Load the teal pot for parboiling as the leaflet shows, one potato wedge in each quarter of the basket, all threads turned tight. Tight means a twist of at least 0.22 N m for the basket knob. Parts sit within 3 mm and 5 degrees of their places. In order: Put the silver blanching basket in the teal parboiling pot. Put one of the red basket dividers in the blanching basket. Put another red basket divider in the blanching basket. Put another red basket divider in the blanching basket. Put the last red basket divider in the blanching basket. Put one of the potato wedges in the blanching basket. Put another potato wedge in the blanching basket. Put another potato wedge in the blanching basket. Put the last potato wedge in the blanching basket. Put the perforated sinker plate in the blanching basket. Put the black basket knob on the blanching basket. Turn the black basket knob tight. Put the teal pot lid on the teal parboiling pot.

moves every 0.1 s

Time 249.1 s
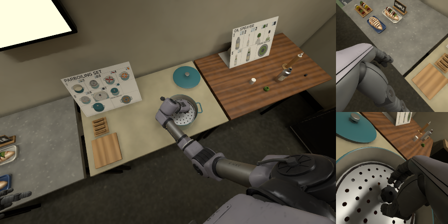C566 R523707347500600499583500556048t515516624i523578625m505578625r488542559l473539554e541650261 L385624237540586532590456505096t515512623i526395624m505394625r484394622l460398603e398556140 E465566

Rr500499506l500499505
Rr500499505l500499504
Rl500499503
Rr500499502l500499502
R500499500
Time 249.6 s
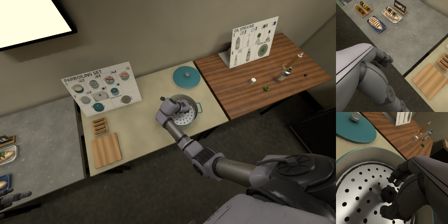C566 R523707347500600499583500556052t514513624i524580625m505581625r489540565l473538559e541650261 L385624237540586532590456505096t515512623i526395624m505394625r484394622l460398603e398556140 E465566

hold
R500497500
R500486500
R502475501500498499500
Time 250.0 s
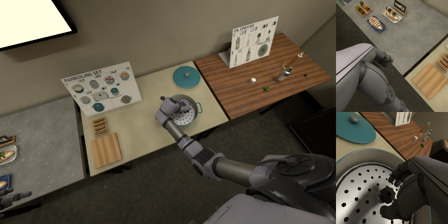C566 R523704347500600499583500556052t514513624i524580625m505581625r489540566l473537559e541650261 L385624237540586532590456505096t515512623i526395624m505394625r484394622l460398603e398556140 E465566

R511472506499491496500
R521475512499483494500
R530484517499477492500
R533493519498474491500
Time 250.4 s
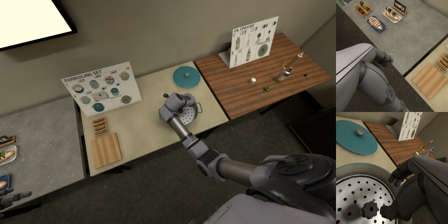C566 R532694352508600499568495573052t514513624i524580625m505581625r489540566l473537559e548652261 L385624237540586532590456505096t515512623i526395624m505394625r484394622l460398603e398557140 E465566

R534498519498473490500
R534498520499473490500
R533499518499474491500
R534498518499473491500
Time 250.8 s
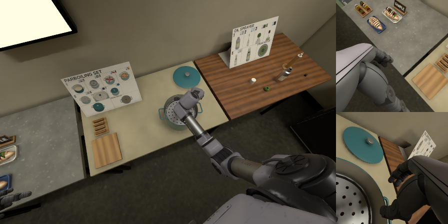C566 R547693360523597502533490594052t514513624i524580625m505581625r489540566l473537559e564653262 L385623237540586532590456505096t515512623i526395624m505394625r484394622l460398603e398557140 E465566

R534498518499473490500
R534499519499473490500
R533499518499474491500
R534498518498473491500
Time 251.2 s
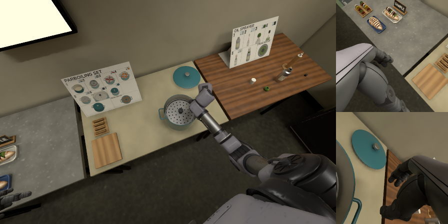C566 R562692368534593512491491599052t514513624i524580625m505581625r489540566l473537559e583650265 L385623237540586532590456505096t515512623i526395624m505394625r484394622l460398603e398557140 E465566

R534498518498474491500
R534498518499474491500
R535499517499474491500
R535498518499473491500
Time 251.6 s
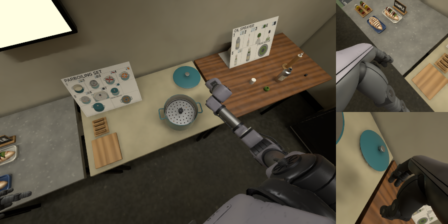C566 R577692376540588524453497588052t514513624i524580625m505581625r489540566l473537559e603642270 L385623237540586532590456505096t515512623i526395624m505394625r484394622l460398603e398557140 E465566

R533498517498475492500
R531499516498477492500
R523499512499482494500
R516499508500488496500
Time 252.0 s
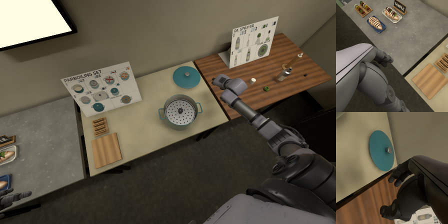C566 R590691383540584536426506567052t514513624i524580625m505581625r489540566l473537559e615631276 L385624237540586532590456505096t515512623i526395624m505394625r484394622l460398603e398557140 E465566

R509499504500494498500
hold
hold
R499500500500500500500 B501499501
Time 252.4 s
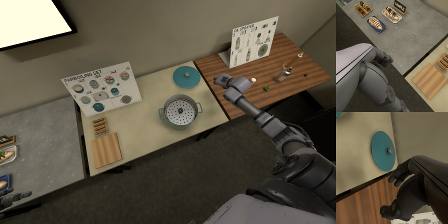C566 R592690385539584538423508563052t514513624i524580625m505581625r489540566l473537559e617629277 L385624237540586532590456505096t515512623i526395624m505394625r484394622l460398603e398557140 E465566

B507495508
B517486521
B529477536
B539470547
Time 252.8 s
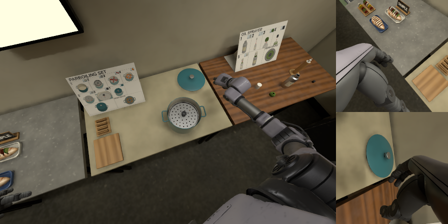C566 R588688387538584539421508561052t514513624i524580625m505581625r489540566l473537559e616627281 L385621233539586533589456508096t515512623i526395624m505394625r484394622l460398603e401554137 E465566

B545466553
B545466553
B539470547
B531476538
